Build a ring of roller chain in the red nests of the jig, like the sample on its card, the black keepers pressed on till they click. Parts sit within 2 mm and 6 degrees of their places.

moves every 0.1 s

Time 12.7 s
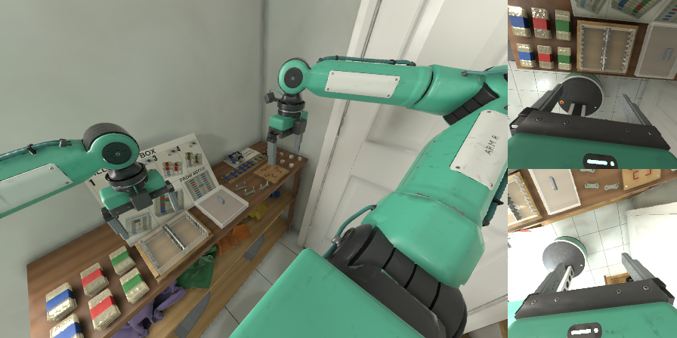C536 R522569365500600499573501568110e610520335 L433591322500600499573501569110e372547254

R500499498 L500499499
B501498504
L500499498 B503493514
B507485529
B511478543
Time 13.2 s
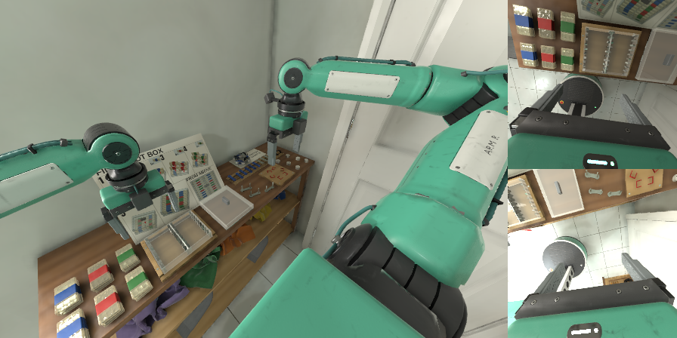C536 R522568365500600499573501568110e611521333 L433591323500600500573501569110e372547256

B515472555
B517467564
B519463571
B520462575
B521462577
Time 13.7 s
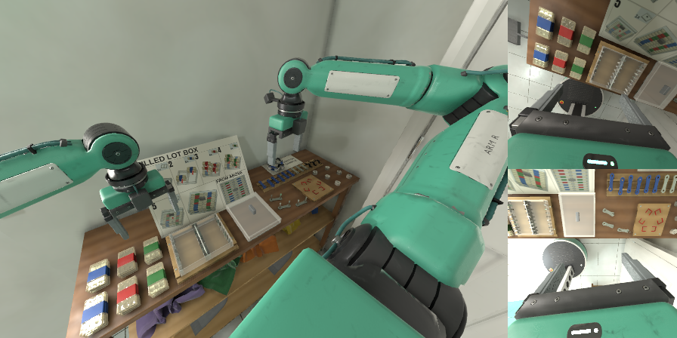C536 R522569365500600499573501568110e612520330 L433591322500600499573501569110e372547255

B520463575
B518465570
B516468562
B513474551
B510480538
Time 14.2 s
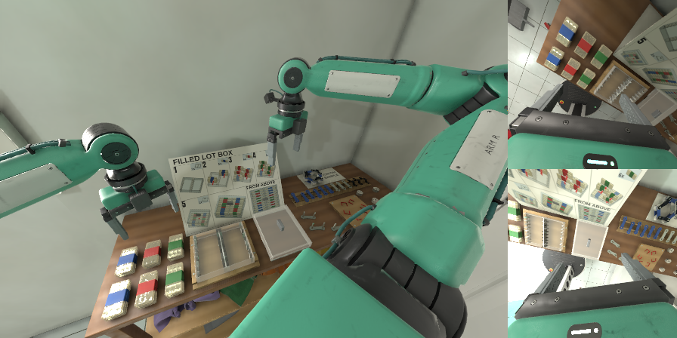C536 R522569364500600499573501568110e611520332 L433591322500600499573501569110e372547254

B506488524
hold
hold
hold
hold
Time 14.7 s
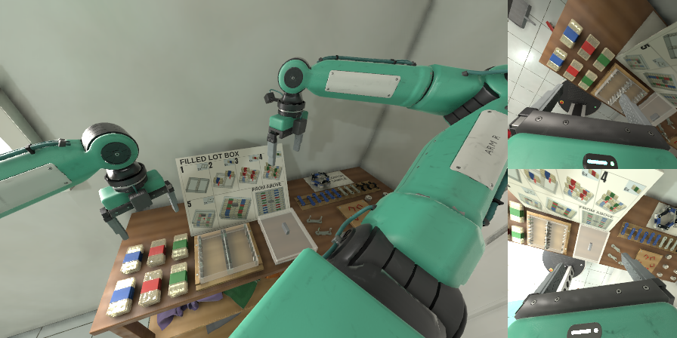C536 R522568365500600499573501568110e610520335 L433591322500600499573501569110e372547254

hold
hold
hold
hold
R503500498500498500460
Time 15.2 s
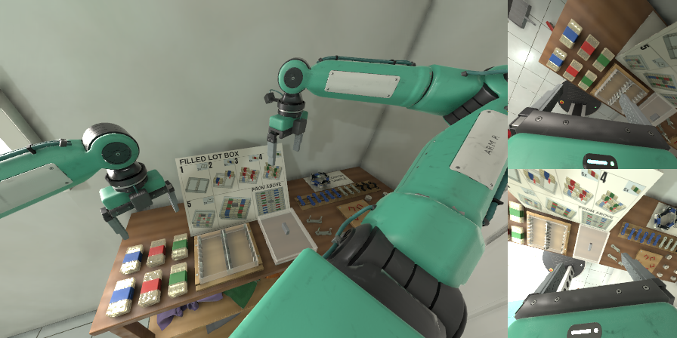C536 R522569365500600499573501568110e610520335 L433591322500600499573501569110e372547254

R509502497500496500460
R520505495500492500460e516521494
R530510492500487500500e523515480
R537517490500484500460e525499463
R541524489501483500460e526495455
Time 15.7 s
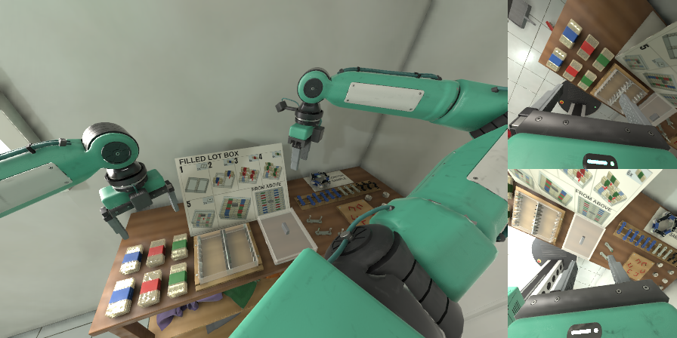C536 R535575362499600499558502582049e619526326 L433591322500600499573501569110e372547253

R542533489501482499469e524499456
R541542490500482499500e521502459
R541549490500482499500e516500460
R541552490500482500500
R541553489500481500500
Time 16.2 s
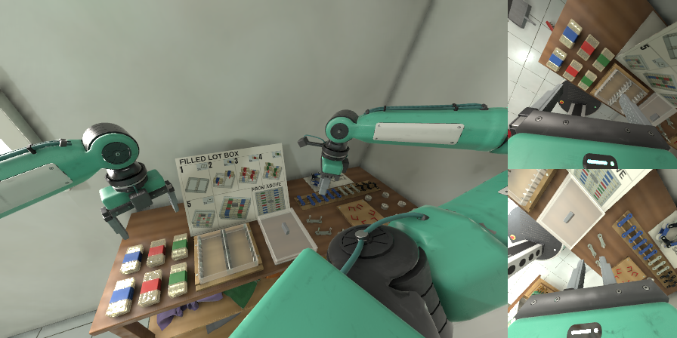C536 R557599357499600499528501596029e630526303 L433591322500600499573501569110e372547254

R541553489500481500500
R541551490501482499500
R541547490501482499500
R540541490501482499500
R538535490500484500500
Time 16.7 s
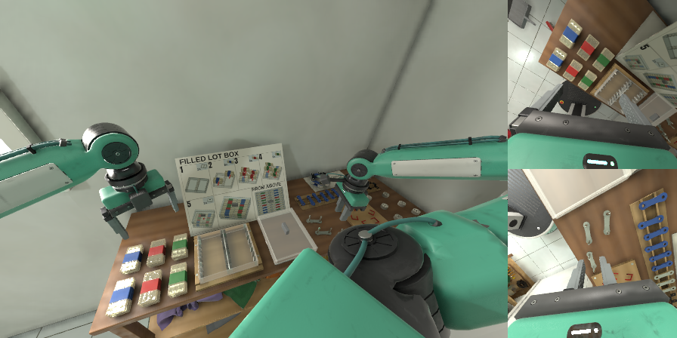C536 R578625353499600499495501600029e632525291 L433591322500600499573501569110e372547254

R531528492500487500500e503503491
R523522494500490499500e503504496
R514514496501493499500
R507509498
R502504498500499500500
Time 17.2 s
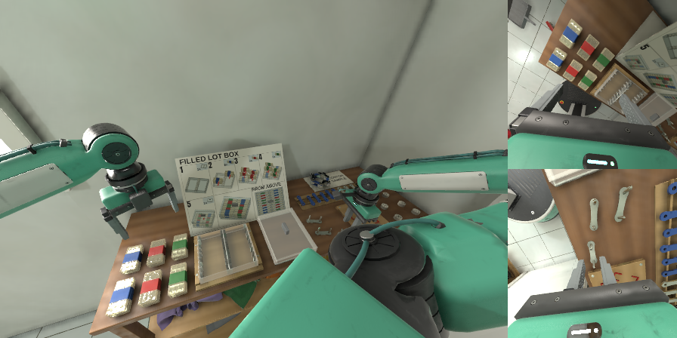C536 R587634351499600500482500598029e633526288 L433591322500600499573501569110e372547254

R500501499
hold
R500499499
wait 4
R500498498
hold
hold
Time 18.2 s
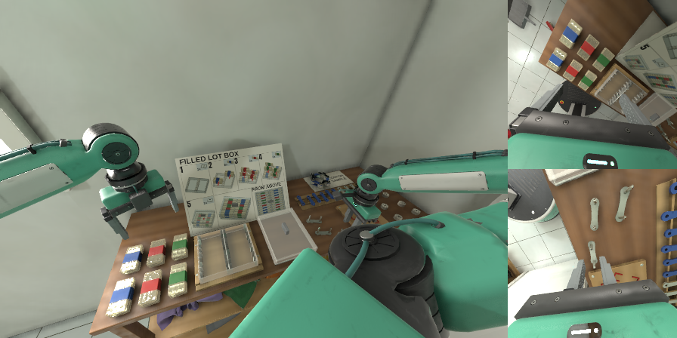C536 R587634350499600499481501598029e633526288 L433591322500600499573501569110e372547254

hold
R500503499500501500500
R500508499500502500500
R501515499500502500500
R501519499501502500500
R500520499
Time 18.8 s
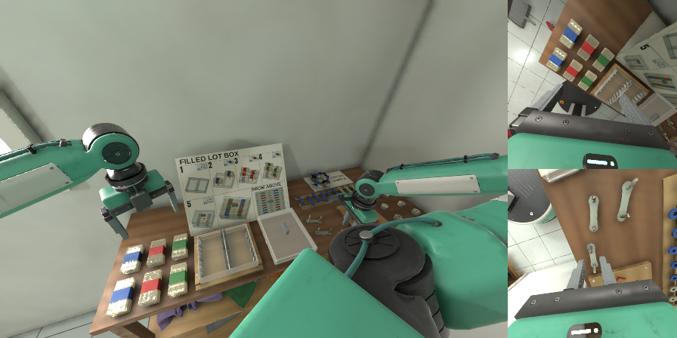C536 R587640350499600499484501599029e633528292 L433591322500600499573501569110e372547254

R500519499
R500514499
R500508499e501507506
R500503499
hold
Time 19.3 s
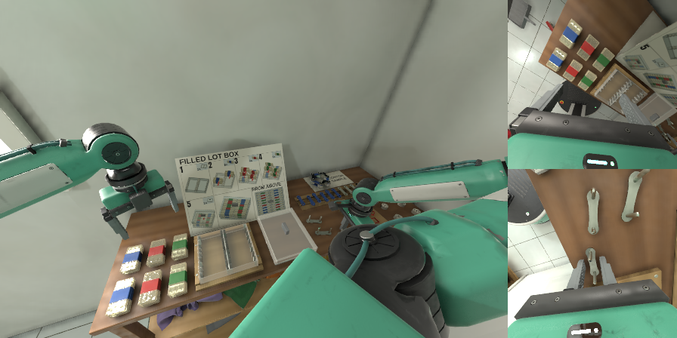C536 R587647350499600500484500599029e633531296 L433591322500600499573501569110e372547254

hold
R500499499500500500471
hold
hold
hold
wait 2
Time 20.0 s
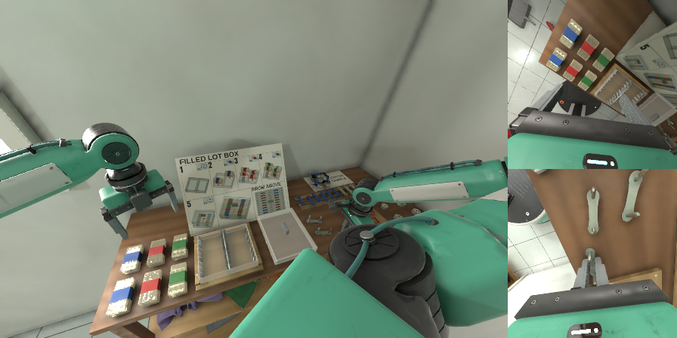C536 R587647351499600500484500599012e633531296 L433591322500600499573501569110e372547254

R500492498
R500483499
R503473500
R509469502500499500500e500490480
R524477507500497500500e501495480
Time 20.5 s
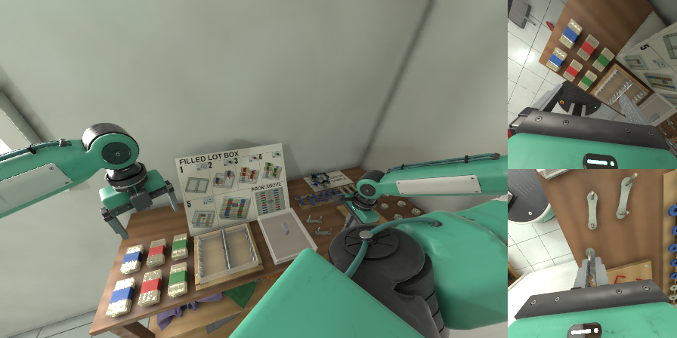C536 R589638351500600500484500599012e633527290 L433591322500600499573501569110e372547254

R539489514500495500500e502501486
R549497518500494500500
R551501518500493500500
R543505515500494499500
R532509511501496499500
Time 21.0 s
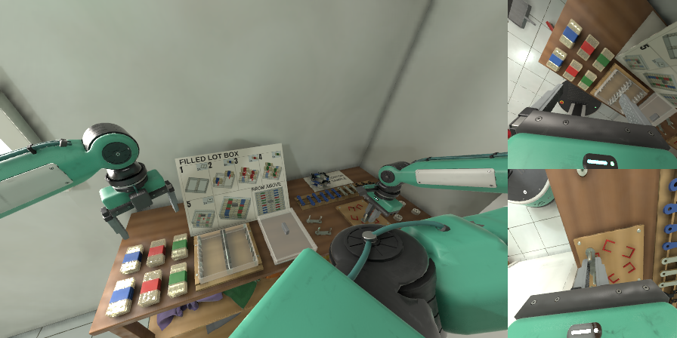C536 R611636360499600499474501596012e634529286 L433591322500600499573501569110e372547254

R518510506501498499500
R509509502
R503506500
hold
R499500499
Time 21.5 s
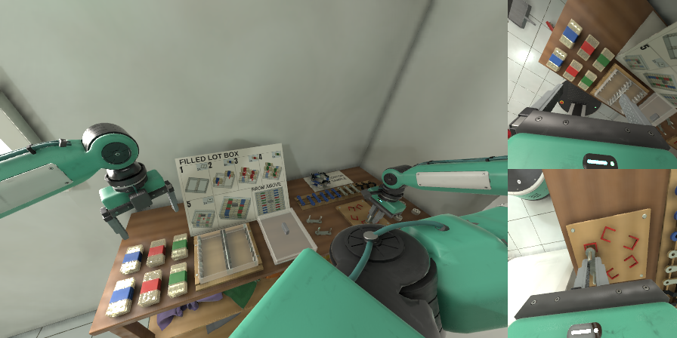C536 R617641362500600500472500596012e634531288 L433591322500600499573501569110e372547254

hold
R500499499
hold
R500500499
R499502499500499501500
R499505500
R499504500
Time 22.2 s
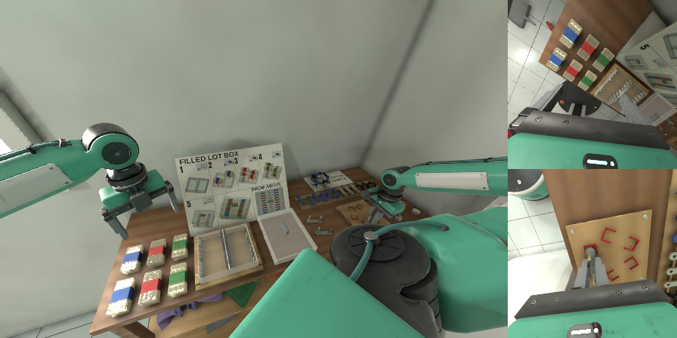C536 R616642362499600500471500596012e635532288 L433591322500600499573501569110e372547254

R500503500
R500502499
R500502499
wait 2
R501501498
R501500498
